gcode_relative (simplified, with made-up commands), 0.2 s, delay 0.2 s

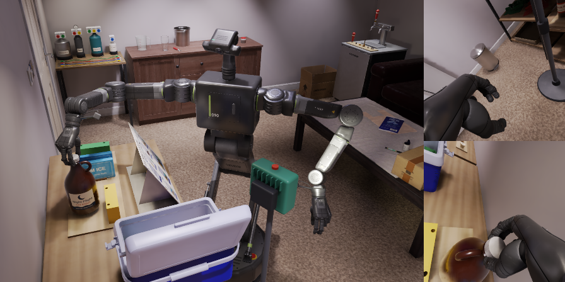R 527 -509 1038, -2 0 -100, 100 8 -2, 29, tips 16 25 124, 25 68 126, 6 70 126, -10 43 56, -22 42 51. L 253 478 715, 0 0 -100, -94 -35 0, 40, tips 15 -19 125, 24 -74 125, 7 -75 125, -10 -40 66, -22 -39 59. Base. Camera 1522 405 1817, -83 -27 -49, -31 95 0

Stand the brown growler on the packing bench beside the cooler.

T1 G91 G1 X29.0 Y19.5 Z0.4 A0.0 B0.0 C0.0 S14.1
T2 G91 G1 X0.4 Y0.2 Z-0.3 A0.0 B0.0 C0.0 S40.0
